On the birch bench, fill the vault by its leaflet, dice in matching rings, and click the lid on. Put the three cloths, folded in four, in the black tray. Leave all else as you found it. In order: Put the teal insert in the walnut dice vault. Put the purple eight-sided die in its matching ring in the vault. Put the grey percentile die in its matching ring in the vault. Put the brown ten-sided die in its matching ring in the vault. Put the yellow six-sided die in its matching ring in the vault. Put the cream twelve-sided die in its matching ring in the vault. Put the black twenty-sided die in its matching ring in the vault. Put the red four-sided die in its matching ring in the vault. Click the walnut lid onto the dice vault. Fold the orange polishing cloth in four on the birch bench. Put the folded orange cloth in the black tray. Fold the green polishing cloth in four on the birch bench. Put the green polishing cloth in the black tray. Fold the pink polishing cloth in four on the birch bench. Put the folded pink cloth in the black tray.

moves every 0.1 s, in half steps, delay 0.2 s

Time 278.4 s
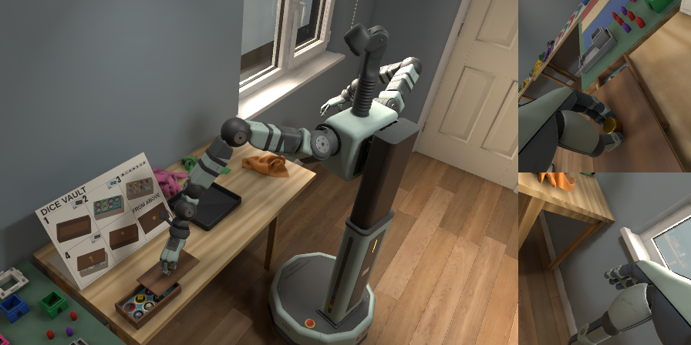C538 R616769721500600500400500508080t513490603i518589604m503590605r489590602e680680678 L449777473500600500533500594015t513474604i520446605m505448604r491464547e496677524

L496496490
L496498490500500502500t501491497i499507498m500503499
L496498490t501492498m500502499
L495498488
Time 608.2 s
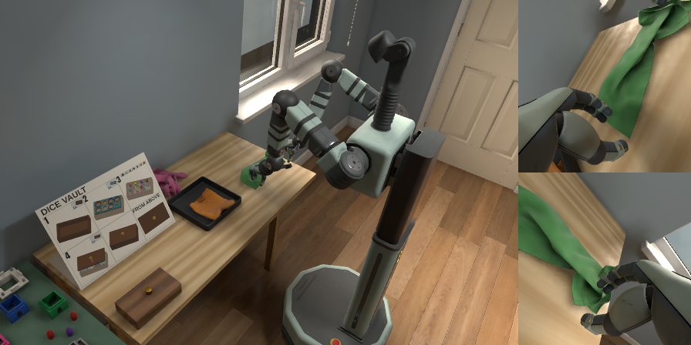C538 R551784643497600503430496571039t512514604i520565605m505566605r492534555e586673637 L522787601497600503560504420037t513485604i520436605m506436605r492466556e537671564

R499512496501526502500t500497501i500501501m500500501r500500501 L502518503500496500500
R498520497500524500500 L502520503
R498528497502522499500i500501500 L503520500
R499532498502516499500t500499500 L500516500
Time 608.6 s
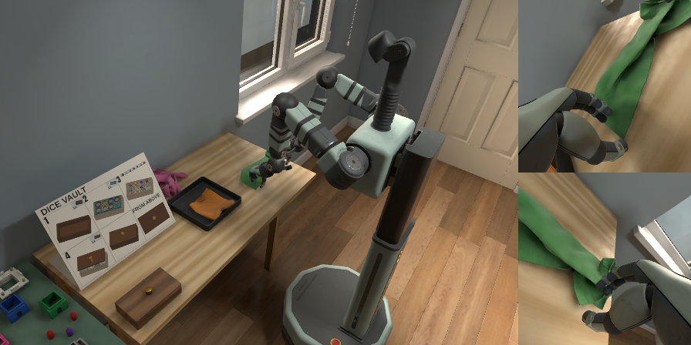C538 R550787643497600504445495583033t513517604i520563605m505564605r492534555e582677632 L522791602497600503563505423037t513485604i520436605m506436605r492466556e537675566

R498530501500508500500 L502512499
R500518500
R502506499
L502498499
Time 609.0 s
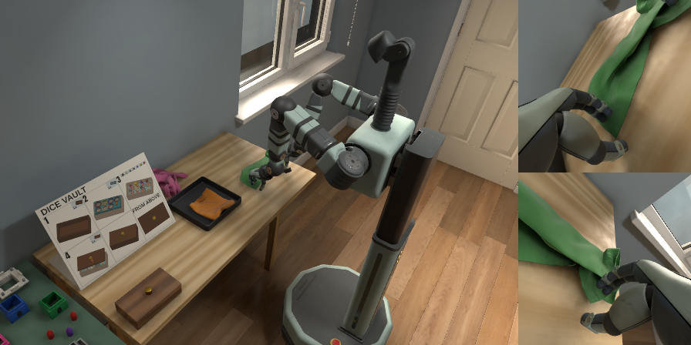C538 R549793642498600504455495589037t513514605i520564605m505565606r492534556e579684630 L522795602497600503564504423037t513485604i520436605m506436605r492466556e536678568

hold
hold
R502502499 L502500499
R503504500 L502504499
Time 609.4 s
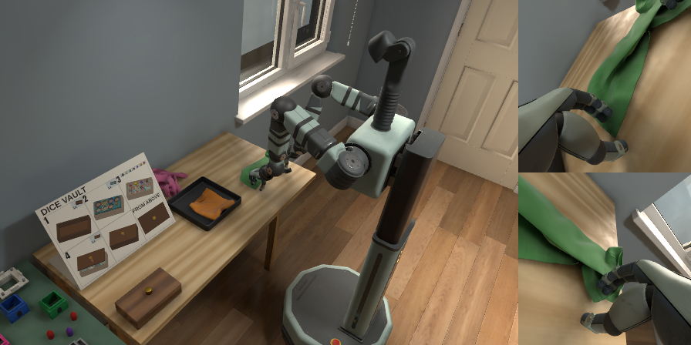C538 R549794642498600504455495589037t513515605i520564605m505565606r492534556e578685630 L522795602497600503564504423037t513485604i520436605m506436605r492466556e536679568

R503504500 L502504499
R502504499 L502504499
R502504499 L502504499
R502506499 L500506500
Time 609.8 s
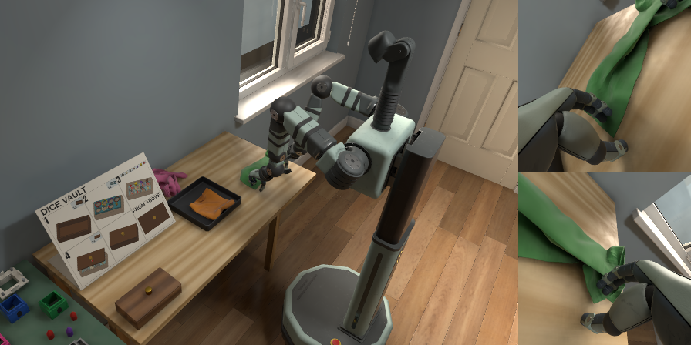C538 R549795643498600504455495589037t513515605i520564605m505564606r492534556e578686630 L522795602497600503564504423037t513485604i520436605m506436605r492466556e536679568

L500506500
Lt500500501
Rm500500499
R502504499 L502504499
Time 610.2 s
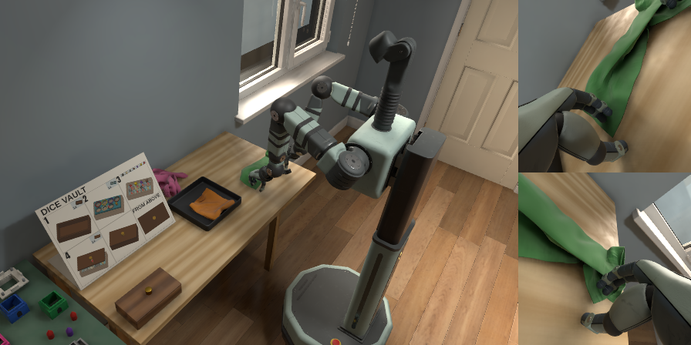C538 R549795643498600505455495589037t513515605i520564605m505564605r492534556e578686630 L522796602497600503564504423037t513485604i520436605m506436605r492466556e536680568

hold
Lt500501500
Rm500500501
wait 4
R502504499t500503500i500498500m500498500 Lt500498500i500502500m500503500
R501504502t500506500i500494500m500494500 L500504500500500500500t500494500i500505500m500506500
R500504503499500498500t500510500i500491500m500491500 L500504503499500498500t500491500i500508500m500509500
R499504506t500513500i500490500m500489500 L496504505t500488500i500510500m500510500
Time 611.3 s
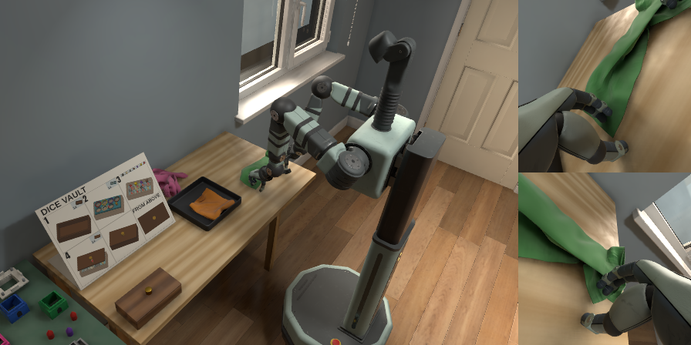C538 R549795643498600504455495589036t513514605i520563605m505564605r492534556e578686630 L522796602497600503564504423037t513485604i520436605m505436605r492466556e536680568

R499504506497500500500t500505499i500499500m500499500r500500499 L495504506500500500500t500488500m500505500
R499504506t501509498i500496499m500496499r500500498 L496504505t500495500m500505500
R498504504t501513496i499493498m500494498r500500497 L496504505t500494499i500503500
R498504504t501514496m500493498 L498504504t501494498i500501500m500503499r500500499
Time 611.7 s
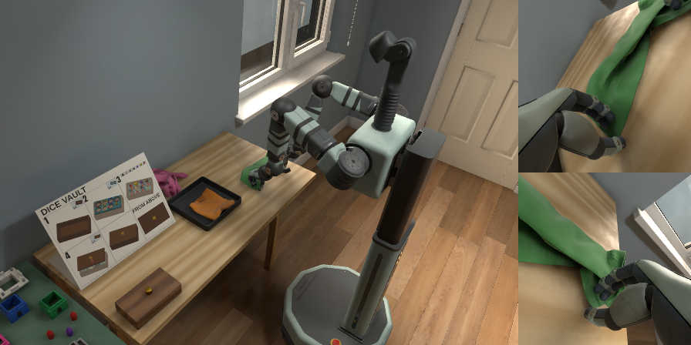C538 R549795643499600503455496589017t513524605i520554605m505554605r492534556e579686631 L521796603498600502564503423020t512478605i520446605m505446605r492466556e536680568

R500502503t501509497r500500498 L498502504500500500500t501489497i500503499m500504498r500500498
R501502502t500505499i500497500r500500498 L498502504t502485496i499505499m499506498r500500497
R501504502i500497500m500498500r500500498 L498502504t501488496i499504499m499505498
R501504504r500500498 L498502501i500503499r500500498
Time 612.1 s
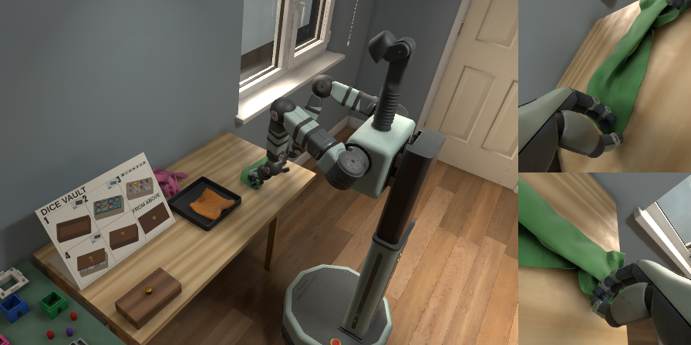C538 R548796645499600503455497589000t514536601i519548603m505547603r492534553e579686631 L520796604499600502564502423009t513472604i519450604m505450604r492466555e536680568

Ri500498500m500498500r500500498 L498502501t499509503i501496502m501495502r500500502
R501504502t500502500r500500498 Li501495502r500500503
R502500499t500501500m500499500r500501498 L502500499i501493502
Rt500502500r500501498 Li501493502m500497501
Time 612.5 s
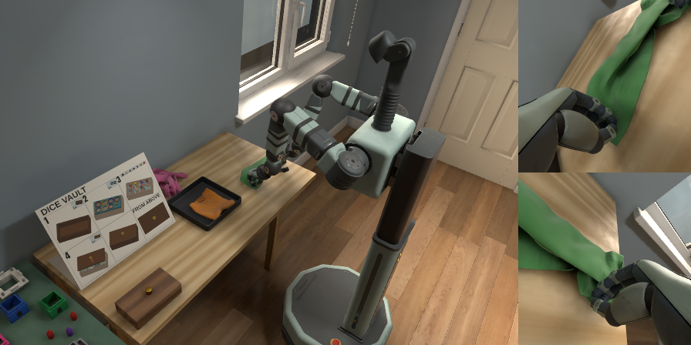C538 R548796645498600503455497589000t513536602i519546604m505546603r492534550e579686632 L520796604498600502564503423000t513464601i519453604m505454603r492466553e535680568

Lt499504501i501494502
Rr500501499 Lt499505502i501494502m500498501
Rt500503499i500498500m500499500 Lm500498501
Rt501505498i499497499m499498500r500501499 Lt500504501
R502500499t501507497i499496498m499497499 Lt500505501i501494501
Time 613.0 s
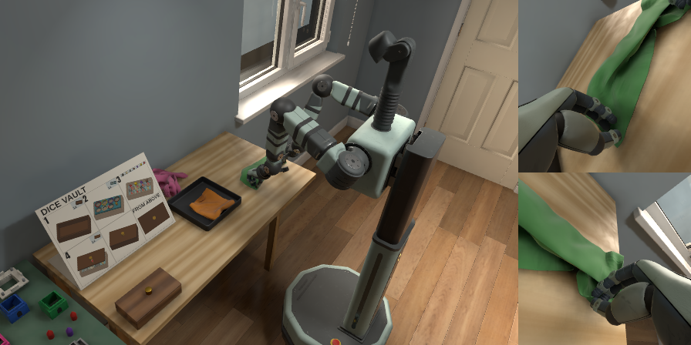C538 R548795645498600503455497589000t513536602i519546604m505545603r492535547e579686632 L520796604498600502564503423008t513471604i520450605m505449605r492466556e535680568

Ri499495498m500497499
hold
Lt499505501i501495501
hold
Lt499506501m500499500
Li501496501
Li501497501
Lm500501500
Lm500501500
R500498500 L503502498t499510501i501493501m500497500
R500496500501498502500 L503502498500500500500t499514500i501489501m500493500
R502492499501494502500 L503500498501500502500t500516500i500487501m500493500
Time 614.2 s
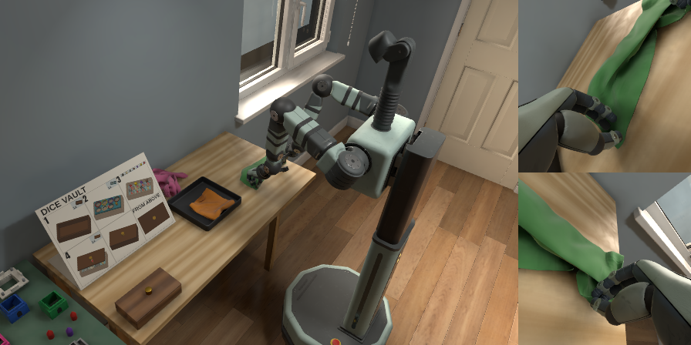C538 R548795645499600503455497589000t514536602i519546604m505544603r492536547e579685632 L520796605498600502564503423011t513472604i520448605m505449605r492466556e536680568

R502488499501492502500 L505498497t500513500i500489500
R502486499501492502500 L505496497502500503500t500502500
R502486499501490502500 L503494498t500495500i499497499
R502486499501490502500 L505496497503500500500t500493500i499504500
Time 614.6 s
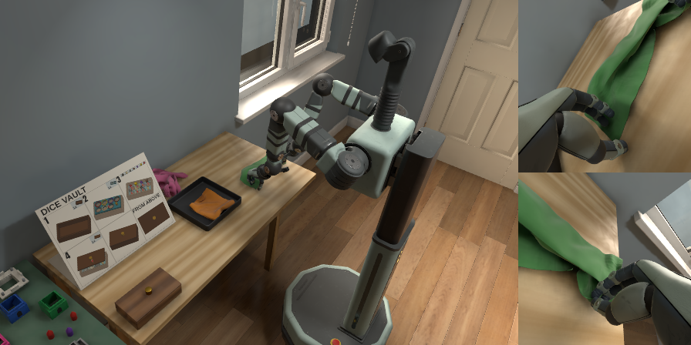C538 R548794645498600503452496587000t513537602i519545604m505543603r492536547e580684632 L520796604498600503564503423034t512487605i521437606m505442605r492466556e536680568

R502486499503492500500 L507496495503500500500i500506500
R500486500501492502500 L507500493501500502500i500506500
R502490499500494500500 L505500494
R502494499500496500500
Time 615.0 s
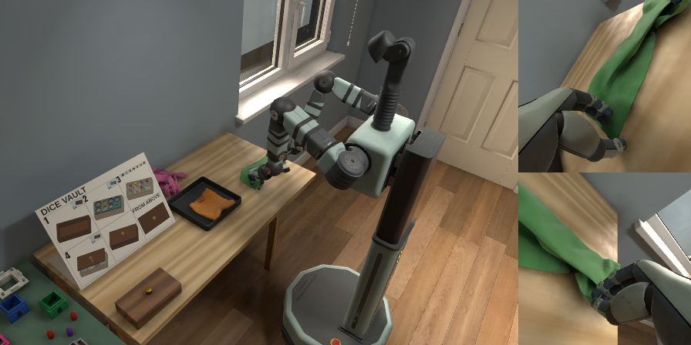C538 R548791645497600504446495584000t513537602i519545604m505543603r492536547e581681632 L521795604497600505564506423029t512481605i520438606m505441605r492466556e536679568

hold
hold
hold
hold
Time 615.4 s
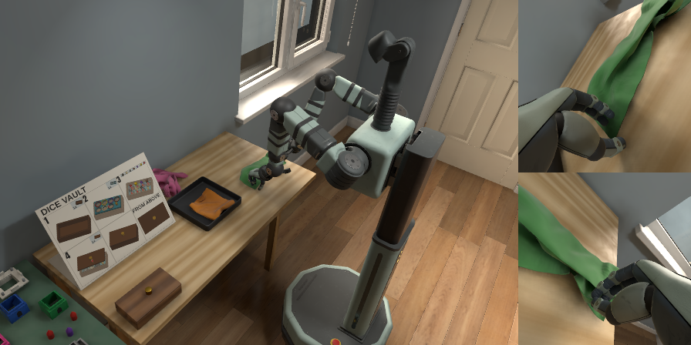C538 R547790645497600504443495582000t513537602i519545604m505543603r492536547e581680633 L521795603496600505564506423027t512481605i520441606m505441605r492466556e536679568

hold
L502502499
L502504499
L502506499
L502506499
Lt501499500
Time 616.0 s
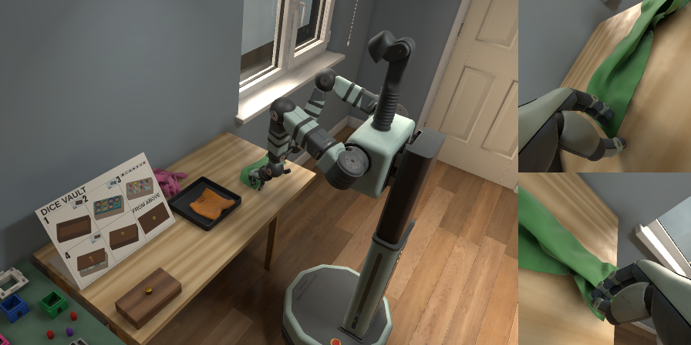C538 R547790645497600504443494582000t513537602i519545604m505543603r492536547e581680633 L521796603496600505564506423027t512481605i520441606m505441605r492466556e536680568

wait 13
Lt502499500
hold
hold
hold
hold
hold
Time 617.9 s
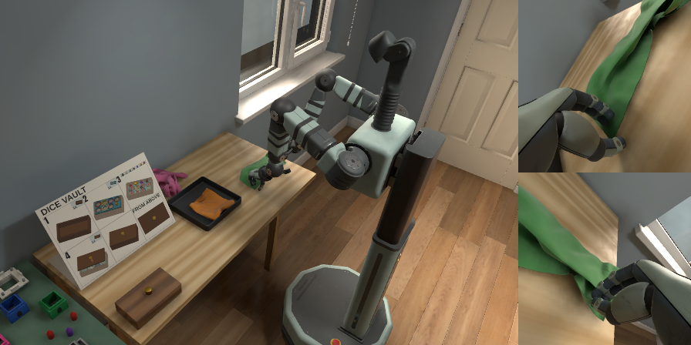C538 R547790645497600504443494582000t513537602i519545604m505543603r492536547e581680633 L521796603496600504564506423027t513480604i520441606m505441605r492466556e536680568

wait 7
L501504502t500497500i500504500m500503500
L500504503t500495500i500506500m500505500
L498504504i500506500m500505500
L498504504t500494500m500504500
L498504504502500503500t500494500
L496504505t501495499i500503499m500502499
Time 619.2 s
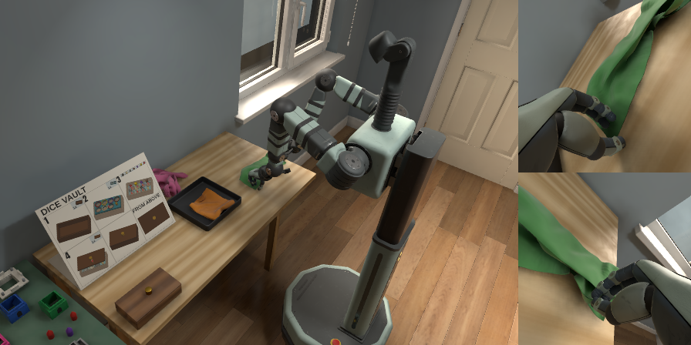C538 R548790645496600504443494582000t513537602i519545604m505543603r492536547e581680633 L521796603496600504564506423020t512479605i520447606m505446605r492466556e536680568

Lt501490497i499506498m500505498r500500498
L495504503503500500500t502485496i499508498m500507498
L498504504t501487496m500506498r500500497
L500502503i500504499
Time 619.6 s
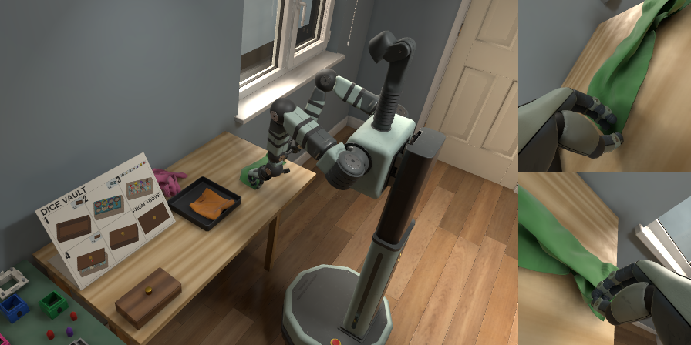C538 R547790645497600504443495582000t513537602i519545604m505543603r492536547e581680633 L520796604495600505563507423009t513472603i519452604m505451604r492466555e536680568

L501500502501500502500t500498500i500501500m500501500r500500498
Lt499509503i501492502m500493502r500500503
Li501491502
Lt499508503i501490502m500495502
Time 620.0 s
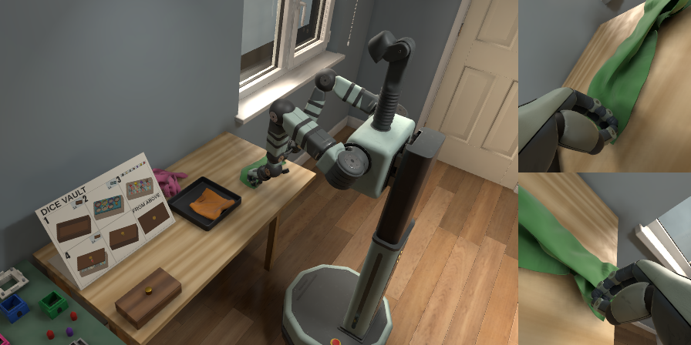C538 R547790645497600504443495582000t513537602i519545604m505543603r492536547e581680633 L519796605495600506564508423000t513465602i519456604m505455603r492466552e535681568

L502500499t500508503i501492502
Lt500508502i500494501
Lt500508502i500496501
Lt500508502
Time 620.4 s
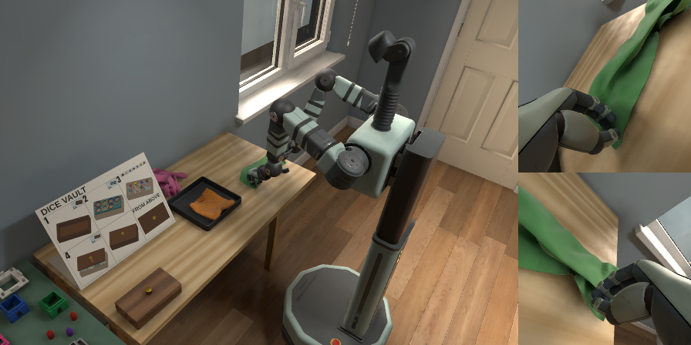C538 R547790645497600504443495582000t513537602i519545604m505543603r492536547e581680633 L519796605495600507563509423009t513469604i520446606m505448605r492466556e535681568

Lt500508502i500499501
Lt500508501i500501500
Lt500508501
Li500502499
Li500502499
Li500502499
Lt499506501
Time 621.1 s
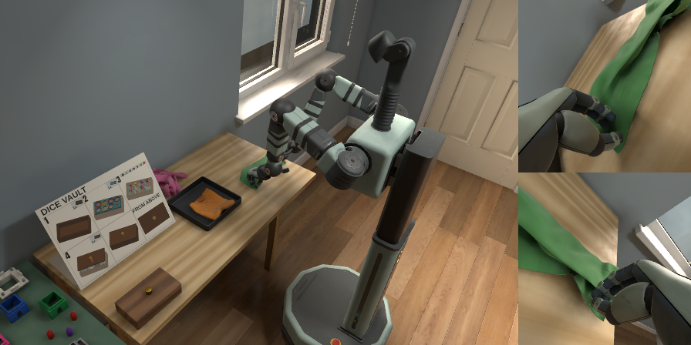C538 R547790645497600504443495582000t513537602i519545604m505543603r492536547e581680633 L519796606495600507563508423014t513474604i520447605m505448605r492466556e535681568

Li500501500
hold
hold
hold
hold
Lt500505501
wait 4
Lt500504501
hold
hold
hold
L502498496499504498500t500505501i500499500m500499500
L502492499497510500500t500509501i500496500m500495500
L500492500497516500500t500513500i500492500m500492500
L498492501497518500500i500490500m500490500
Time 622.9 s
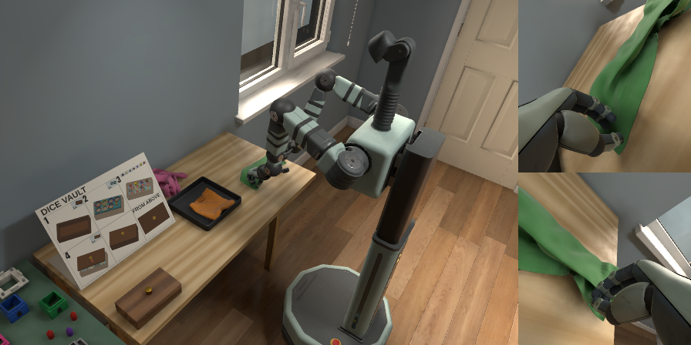C538 R547790645497600504443495582000t513537602i519545604m505543603r492536547e581680633 L519795605496600506562507422016t513476605i520447605m505448605r492466556e535680568

L498494501499520498500t500505499i500492500m500492500
L500496503499520498500t500501500
L500498503499520498500t500499500
L500500503499522498500
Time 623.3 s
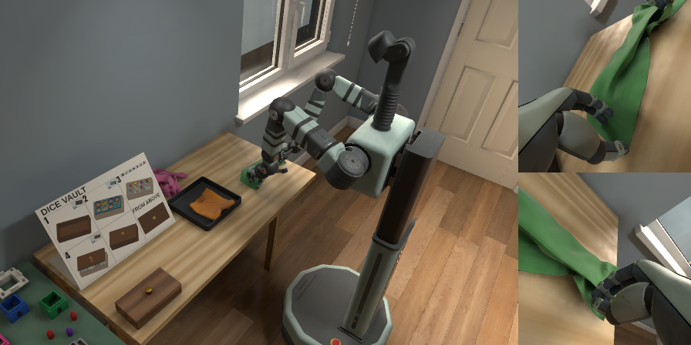C538 R547790645497600504443495582000t513537602i519545604m505543603r492536547e581680633 L519794606497600505551506414037t512486605i520437605m505437605r492466556e535679566

L498500501497522500500
L498500501497520500500
L501502502499516498500
L502504499500510500500
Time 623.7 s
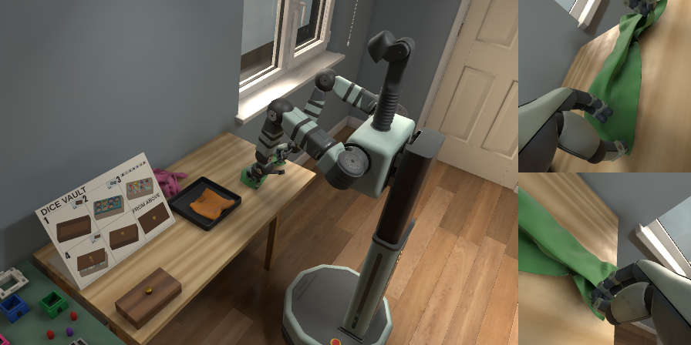C538 R547790645497600504443495582000t513537602i519545604m505543603r492536547e581680633 L518794606498600504537504407037t513486605i520436605m505436605r492466556e533679565

L502502499500506500500
hold
hold
hold
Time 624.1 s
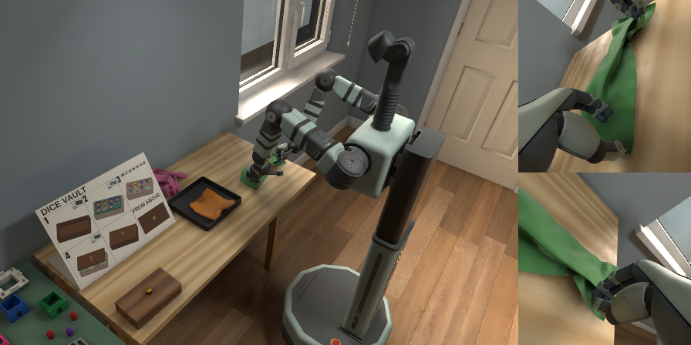C538 R547790645497600504443495582000t513537602i519545604m505543603r492536547e581680633 L518795607499600503530503405037t513486605i520436605m505436605r492466556e532681565

hold
hold
L503500500
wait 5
L503502500
L503504500
L502506499
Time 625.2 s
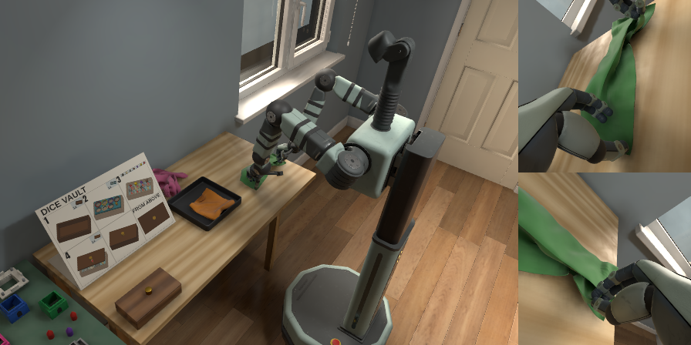C538 R547790645497600504443495582000t513537602i519545604m505543603r492536547e581680633 L519795607499600503530503405037t513486605i520436605m505436605r492466556e532681565

L502506499
hold
hold
hold
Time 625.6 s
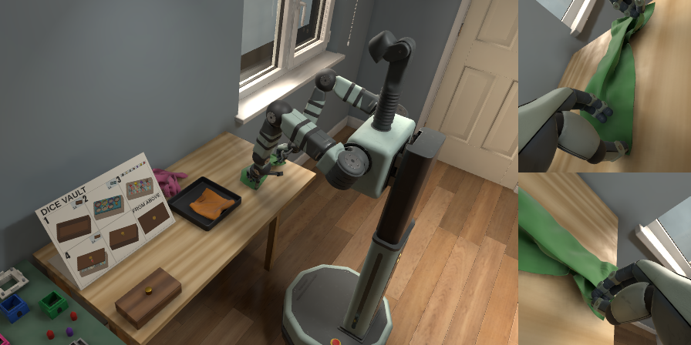C538 R548790645496600504443494582000t513537602i519545604m505543603r492536547e581680633 L519796607499600503530503405037t512486605i520436605m505436605r492466556e532681565

hold
hold
Lt501499500
hold
Lt501498499
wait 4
Lt500498501m500499500
hold
Li500499500
hold
hold
Lt501499500
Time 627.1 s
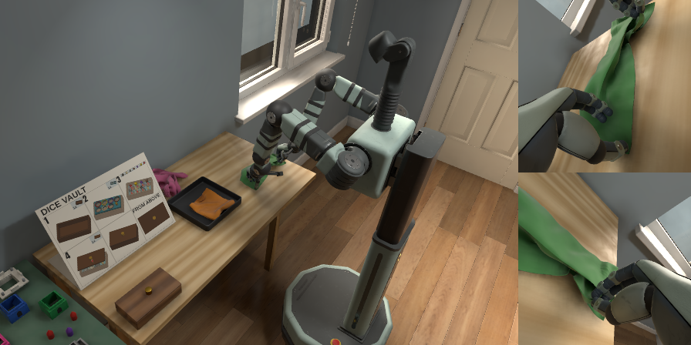C538 R547790645497600504443494582000t513537602i519545604m505543603r492536547e581680633 L519796607499600503530503405037t512485605i520435605m505436605r492466556e532681565

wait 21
Lt500499500
hold
hold
hold
hold
hold
hold
hold
Lt500498500i500501500m500502500
L500506500500500500500t500495500i500505500m500505500
L501504502t500491500i500508500m500508500
L501504504t500488500i500510500m500510500
L501506504500500500500t500498500i500501500m500501500
L500506503t501492498i500504499m500504499r500500499
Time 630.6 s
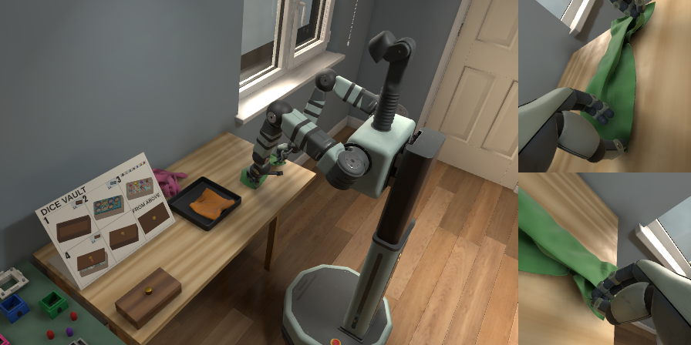C538 R547790645497600504443494582000t513537602i519545604m505543603r492536547e581680633 L519796607499600503530503405027t512481605i520441605m505442605r492466556e532681565

L500504503t502487496i499507498m500507497r500500497
L500504503t502485496
L500504503t501491498
L501504502t500495499i500503500m499503500r500500498
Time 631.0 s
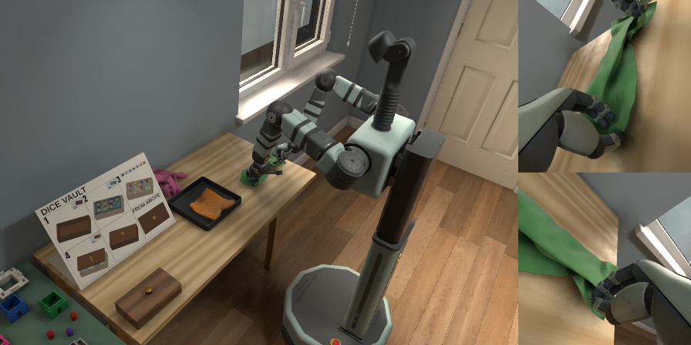C538 R547790645497600504443495582000t513537602i519545604m505543603r492536547e581680633 L518796609499600503530503405010t513470602i520448604m506449603r492466554e533682566

L501504502i500503500r500500498
L500504503t500496499i500503500m500503500r500500498
L500504503i500503500r500500498
Lt500495499m500503500r500500498
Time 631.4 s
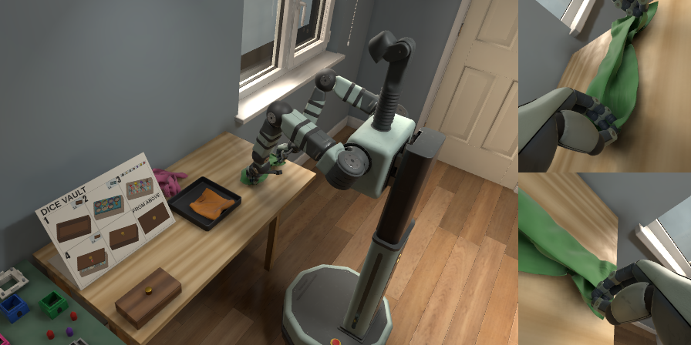C538 R547790645496600504443494582000t513537602i519545604m505543603r492536547e581680633 L518796610499600503530503405001t513465601i519452604m505452603r492466551e533682566

Lt500496499i500502500r500499498
Lt500498500i500501500r500499498
L502506499t500500501m500501500
Lt500502501i500499500m500500501r500499499
Lt500503501i500499501m500499501r500500501
Lr500500502
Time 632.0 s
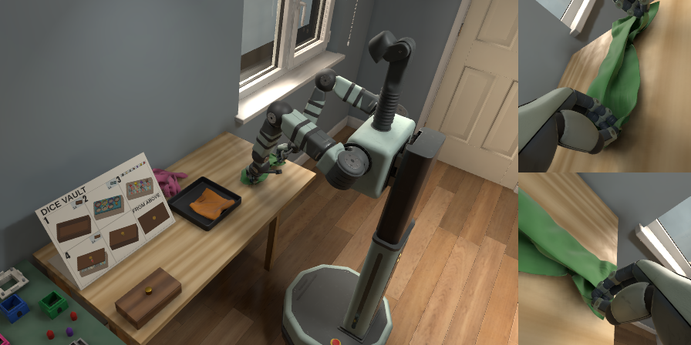C538 R547790645496600504443494582000t513537602i519545604m505543603r492536547e581680633 L518796610499600503530503405000t513466602i519453604m505454604r492465548e533682566

Lt500504502i500498501r500501503
Lm500498501r500501503
Lr500501503
Lm500499501
Li501499501r500500502
hold
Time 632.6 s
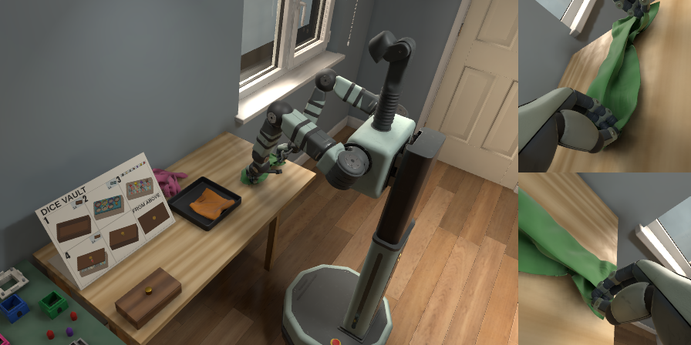C538 R547790645496600504443494582000t513537602i519545604m505543603r492536547e581680633 L518796610499600503530503405000t513466603i519453604m505453604r492466552e533682566

hold
Lr500500501
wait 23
L500502497t500502500i500499500m501500500
L502504496t500497499i500502499m500502499
Lt500492497i499504498m500505498r500500498
L502504496t501490496i499505498m499506497
Lm500505498r500500498
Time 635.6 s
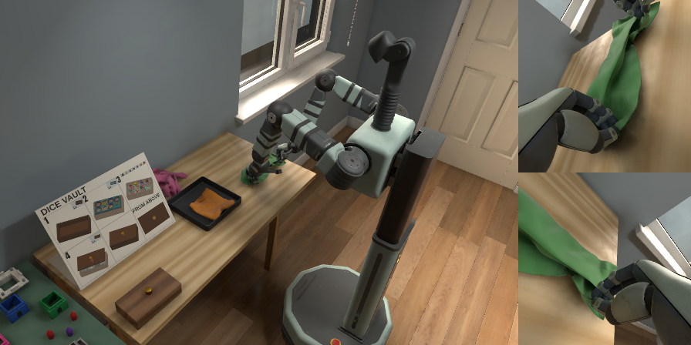C538 R547790645497600504443495582000t513537602i519545604m505543603r492536547e581680633 L518796610499600503530503405000t513466603i520454604m505454604r492466554e533682566

Lt501491497r500500498
Lr500500498
Lr500500498
Lr500500498
Lr500500498
Lr500499498
hold
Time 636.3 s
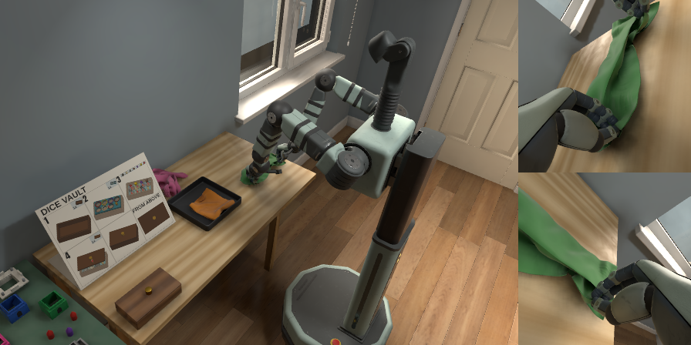C538 R547790645497600504443494582000t513537602i519545604m505543603r492536547e581680633 L518796610499600503530503405000t513465603i520454604m506455604r492466549e533682566

Lr500499499
R502498499 L500502497500498500500r500499499
R502494499500498500500 L502496496500496500500
R500492500500494500500 L502488496500494500500
R500488500499492498500 L502480496500492500500
R502486499499492498500 L502476496500490500500
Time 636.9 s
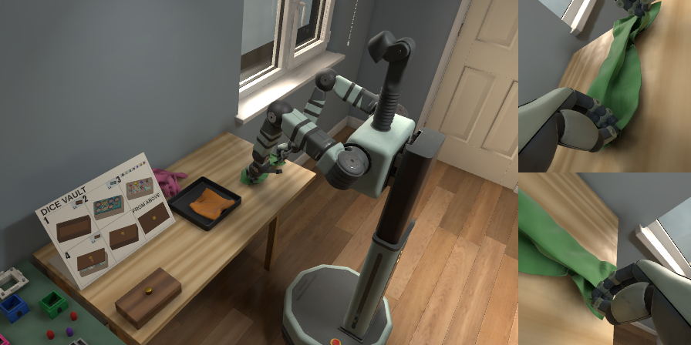C538 R547789645497600504442495581000t513537602i519545604m505543603r492536547e582679633 L518795610499600503532503405000t513465603i520454604m506455604r492464547e533682566

R503486500497492500500 L503474498500490500500
R503486500498492501500 L502478496500490500500
R501488502498492501500 L500482497502490499500
R500488500497492500500 L500486497502492496500
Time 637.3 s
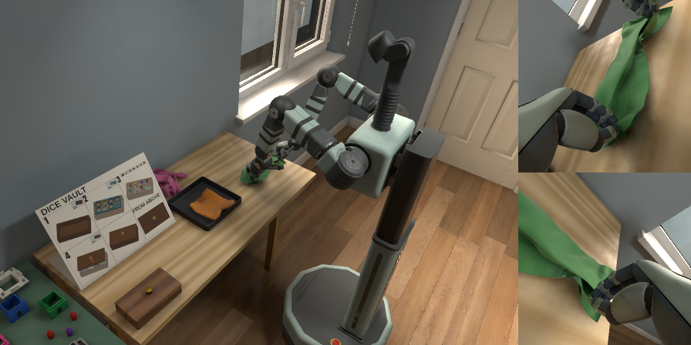C538 R547787646497600503438496578000t513537602i519545604m505543603r492536547e584676635 L518791609499600503538503408000t513464603i520454604m506455604r492464547e535677566

R500488500496492501500 L500486497502492496500
R502490499497492502500 L502486496502490496500
R503490500497494502500 L502488496502490496500
R501490502495494503500 L500488497502492496500
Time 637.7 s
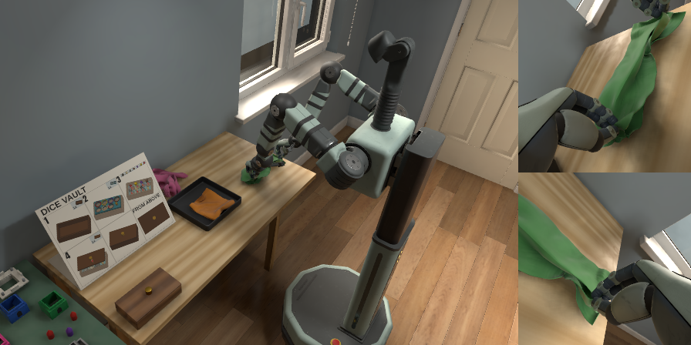C538 R547785646497600501433497574000t513537602i519545604m505543603r492536547e586673637 L518788609502600504544503410000t513464603i520454604m506455604r492464547e535674565

R501490502495494503500 L499488496502492496500
R501490502495494503500t501506498 L499488496502492496500
R501490502497492502500 L502488496500490497500
R501490502497492502500 L502488496502490496500
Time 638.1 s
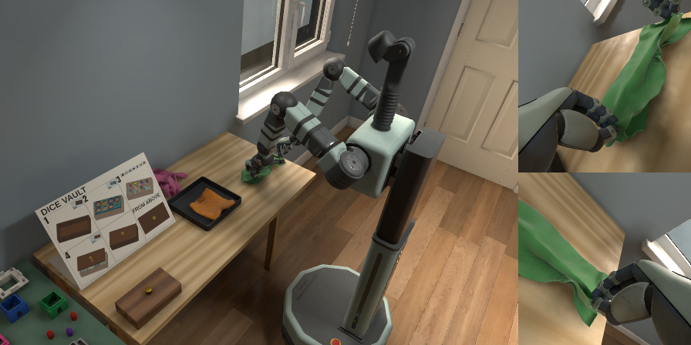C538 R547783646495600497430498571000t513537602i519545604m505543603r492536547e589671640 L518785608504600506550503414000t513464603i520454604m506455604r492464547e535672563

R501490502495492503500t501506498m500498500 L502486499502492496500
R501490502495494503500 L500488497501492494500
R501490502495494503500 L501488494501492494500
R500490500495494503500t501507498i499495499m499498499 L501488494502490496500
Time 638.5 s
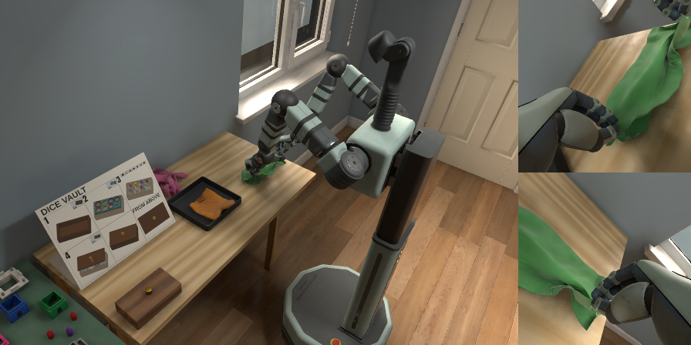C538 R547781647493600494426499567000t513537602i519545604m505543603r492536547e593669644 L518783608507600507556502417000t513464603i520454604m506455604r492464547e536670562

R500490500497492502500 L500488497502490496500
R501490502497492502500t501507497m500497498 L500488497502492496500
R501492502495494503500t501508497i499494498 L500486497502492496500
R501490502495494503500m500497499 L502486496502492496500
